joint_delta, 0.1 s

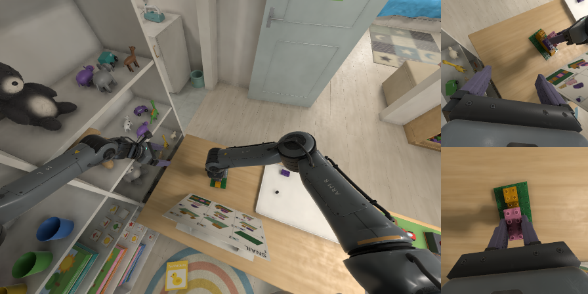R joints 74 11 -115 78 -61 -27 2, 504 -84 89, 27 -12 -96, -41 -91 0, 31. L joints 89 37 -117 75 -33 25 -115, 613 173 235, 13 -54 -83, -96 -29 4, 94. Torso joints 634. Base. Camera 224 -17 890, 48 -13 -87, -26 -97 0

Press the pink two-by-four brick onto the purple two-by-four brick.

R491496496487511498492469 B500500500
